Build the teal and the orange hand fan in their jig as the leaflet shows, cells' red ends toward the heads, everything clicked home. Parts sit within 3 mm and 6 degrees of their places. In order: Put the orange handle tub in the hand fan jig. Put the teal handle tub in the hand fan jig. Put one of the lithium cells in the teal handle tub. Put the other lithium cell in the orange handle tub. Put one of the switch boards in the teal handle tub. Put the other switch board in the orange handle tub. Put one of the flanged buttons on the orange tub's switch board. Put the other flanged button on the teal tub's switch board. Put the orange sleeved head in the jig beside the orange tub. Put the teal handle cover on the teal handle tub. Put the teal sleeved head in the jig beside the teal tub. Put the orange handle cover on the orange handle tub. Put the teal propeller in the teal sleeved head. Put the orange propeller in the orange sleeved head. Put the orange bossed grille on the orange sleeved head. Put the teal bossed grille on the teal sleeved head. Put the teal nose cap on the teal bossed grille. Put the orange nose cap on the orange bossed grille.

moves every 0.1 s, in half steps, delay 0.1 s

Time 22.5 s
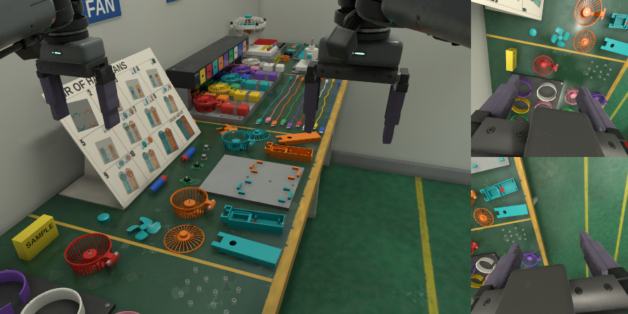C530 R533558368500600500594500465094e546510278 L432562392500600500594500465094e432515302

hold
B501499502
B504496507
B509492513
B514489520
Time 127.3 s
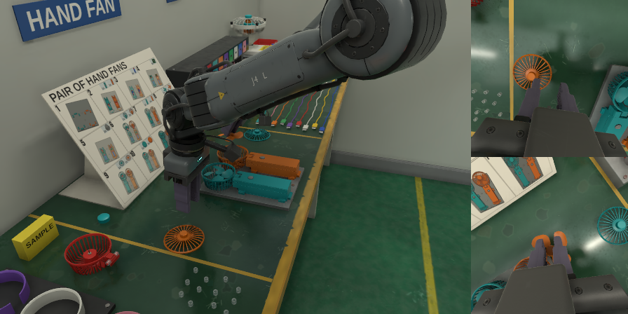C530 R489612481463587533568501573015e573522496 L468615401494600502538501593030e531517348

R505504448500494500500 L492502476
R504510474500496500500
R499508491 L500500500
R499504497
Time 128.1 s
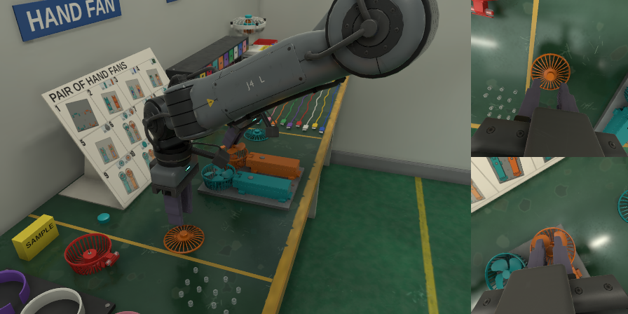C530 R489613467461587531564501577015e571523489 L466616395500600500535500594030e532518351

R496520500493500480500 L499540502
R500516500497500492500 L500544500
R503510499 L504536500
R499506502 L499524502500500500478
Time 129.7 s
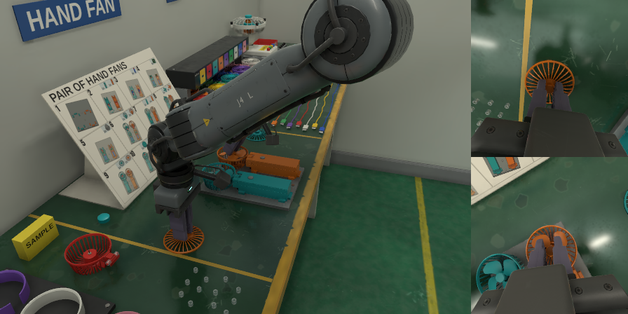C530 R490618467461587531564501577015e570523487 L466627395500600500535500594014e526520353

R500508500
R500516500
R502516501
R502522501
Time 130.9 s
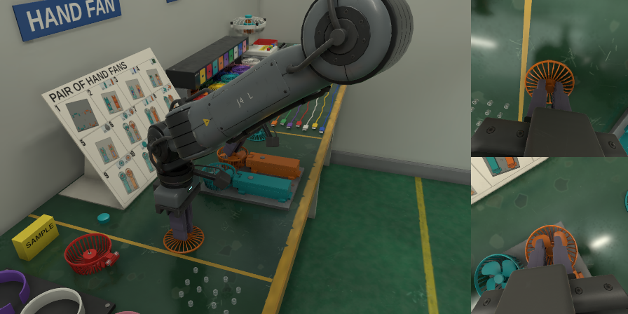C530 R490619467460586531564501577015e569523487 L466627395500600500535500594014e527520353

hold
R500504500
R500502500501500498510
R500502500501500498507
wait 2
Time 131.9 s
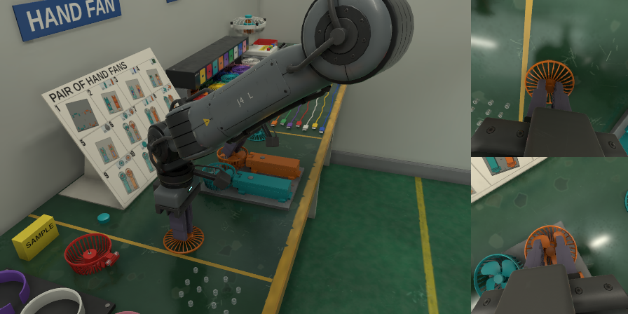C530 R490619467461587531563501577022e569523487 L466627395500600500535500594014e527520353

R501476503 L502464501
R505474509498500499500 L504458506
R508478518496498499507 L505458515
R513486533496494494500 L510464530
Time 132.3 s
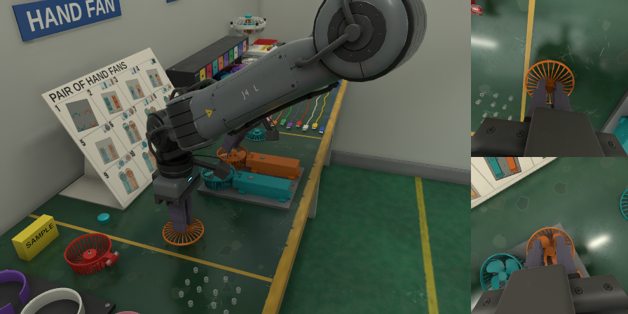C530 R490615468461587531564501577022e571523489 L466621395500600500535500594014e530519352

R517494543495492491500 L515474543
R524500553490488487500 L520482559
R529506563488484482500 L526488577
R533508575485478477500 L534490599
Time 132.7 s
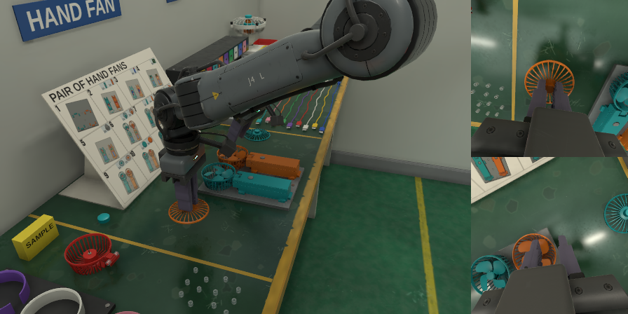C530 R494613477466591524559501581029e578521500 L470614404500600499535501594014e531519352

R539508582483474472500 L539492612
R542508585485474468500 L542492618
R542508585487474469500 L542492618
R539508580489478474500 L540490617
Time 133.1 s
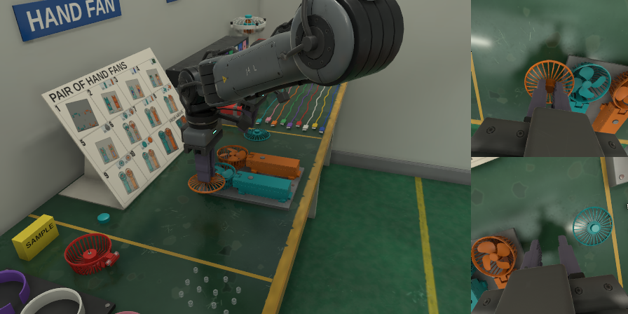C530 R502615495482598509543500590029e587515512 L478612428500600499535501594014e523522358

R538508573492482477500 L540490617
R527504556494488483500 L538490610
R518502537496492490500 L536492598
R509502516 L526494575500500500500
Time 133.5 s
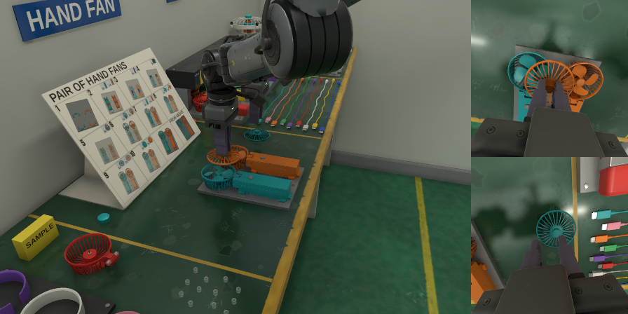C530 R510616511498600501530500595029e588515509 L487610454500600499535501594014e515525374

R503502503 L517496550
L508498523
hold
hold
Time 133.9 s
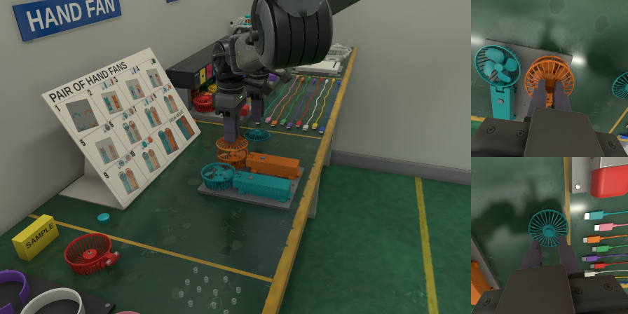C530 R511616513500600500529500596029e587516509 L492609465500600499535501594014e514525384

hold
R498514499 L500512500
R498530499 L501522498
R499538502 L499522497
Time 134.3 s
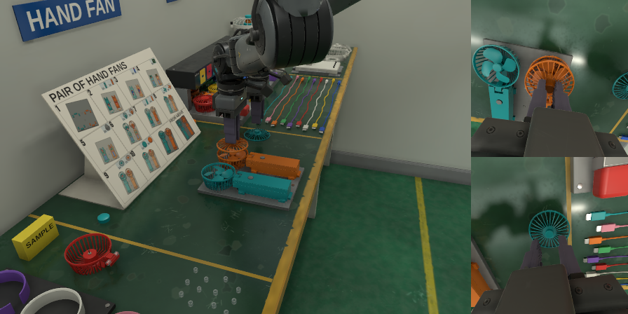C530 R511619513500600500529500596029e587516509 L492611465500600499535501594014e514525384

R500540500 L498518499
R500534500 L500516500
R500524500500500500478 L500512500
R500512500 L500512500
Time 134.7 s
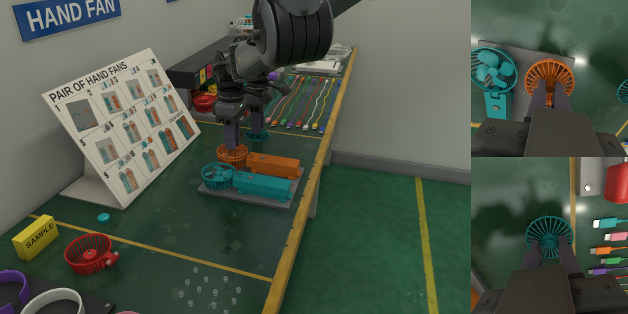C530 R511626513500600500529500596029e583517511 L492615465500600499535501594014e514525386

L500512500
L501516498
L501520496
L501522496
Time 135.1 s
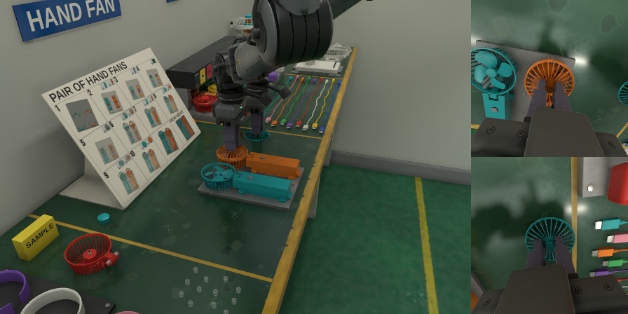C530 R511627512500600500529500596015e582518511 L491616465500600499535501594014e514525386

L501524496
hold
hold
L501510496
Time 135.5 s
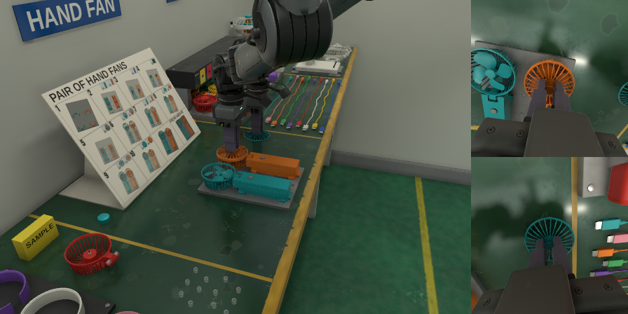C530 R511627512500600500529500596014e582518511 L491617465500600499535501594014e514525387

L503502499
L503500499
hold
hold
hold
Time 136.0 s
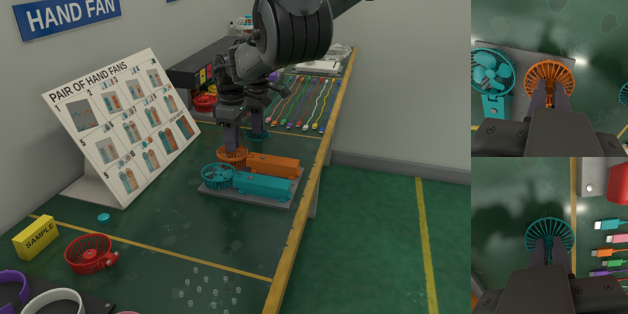C530 R511627513500600500529500596014e582518511 L492617465499600500535501594014e514525386

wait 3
L503498497
L503496497500500500512
L503498499
hold
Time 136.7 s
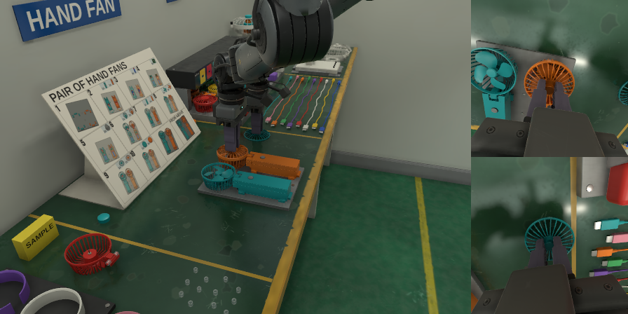C530 R511627513500600500529500596014e582518511 L492616465499600500535501594014e514525386

hold
hold
hold
R500498500 L497496501
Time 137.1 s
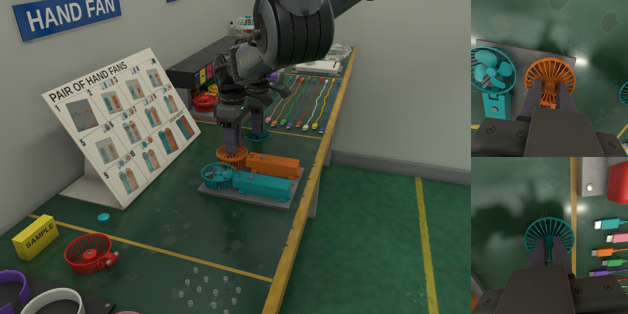C530 R511627513500600500529500596014e582518511 L492616465499600500535501594026e514525386

R500480500e508494507 L498484499
R500462500e517492505 L497472497
R498450499 L486472486500502500500
R497444492 L471478469500504500514
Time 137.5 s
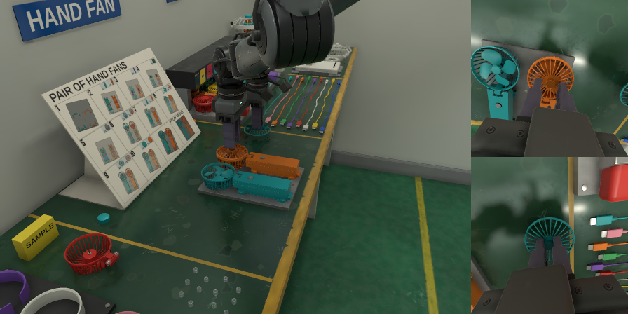C530 R511622513500600500529500596014e584517512 L491612465499600500536500593026e514525384

R493450480 L455492452500510500500
R489462472 L444502439500518500500
R483472461 L432508428500524500500
R480480447500502500500 L424512420500528500500
